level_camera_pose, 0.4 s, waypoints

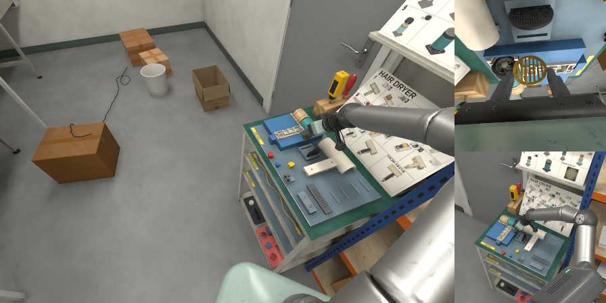R 338 626 602, -19 84 51, -94 0 -35, 58. Camera 1546, 0 78 62, 100 0 0
R585657401481584551406500465058

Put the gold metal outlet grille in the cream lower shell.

R584644435481584551406500465054
